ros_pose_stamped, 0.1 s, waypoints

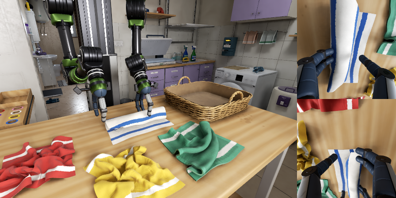R 534 -170 978, 0 0 -100, -100 1 0, 44, tips 0 -31 145, 12 30 147, -12 30 146. L 529 34 946, 14 0 -99, 99 0 14, 62, tips 0 40 145, 12 -39 147, -12 -40 146. Base. Camera 1108 -289 1263, -80 47 -36, 51 86 0
right_pose: {position: {x: 0.5336, y: -0.1699, z: 0.9779}, orientation: {x: 0.702, y: -0.712, z: 0.002, w: 0.001}}
right_gripper: {position: 0.0441}
right_thumb: {thumb_x: 0.0000, thumb_y: -0.0310, thumb_z: 0.1451}
right_index: {index_x: 0.0115, index_y: 0.0303, index_z: 0.1466}
right_middle: {middle_x: -0.0115, middle_y: 0.0302, middle_z: 0.1463}
left_pose: {position: {x: 0.5290, y: 0.0337, z: 0.9456}, orientation: {x: 0.706, y: 0.705, z: 0.048, w: 0.051}}
left_gripper: {position: 0.0621}
left_thumb: {thumb_x: 0.0000, thumb_y: 0.0398, thumb_z: 0.1454}
left_index: {index_x: 0.0115, index_y: -0.0393, index_z: 0.1465}
left_middle: {middle_x: -0.0115, middle_y: -0.0396, middle_z: 0.1465}
base: {forward: 0.0000, left: 0.0000, turn_left: 0.000}

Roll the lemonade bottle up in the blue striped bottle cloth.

right_pose: {position: {x: 0.5335, y: -0.1701, z: 0.9777}, orientation: {x: 0.705, y: -0.710, z: -0.003, w: 0.006}}
right_gripper: {position: 0.0440}
right_thumb: {thumb_x: 0.0000, thumb_y: -0.0309, thumb_z: 0.1452}
right_index: {index_x: 0.0115, index_y: 0.0307, index_z: 0.1464}
right_middle: {middle_x: -0.0115, middle_y: 0.0313, middle_z: 0.1462}
left_pose: {position: {x: 0.5421, y: 0.0337, z: 0.9489}, orientation: {x: 0.706, y: 0.705, z: 0.049, w: 0.051}}
left_gripper: {position: 0.0611}
left_thumb: {thumb_x: 0.0000, thumb_y: 0.0400, thumb_z: 0.1454}
left_index: {index_x: 0.0115, index_y: -0.0385, index_z: 0.1466}
left_middle: {middle_x: -0.0115, middle_y: -0.0391, middle_z: 0.1465}
base: {forward: 0.0000, left: 0.0005, turn_left: 0.000}
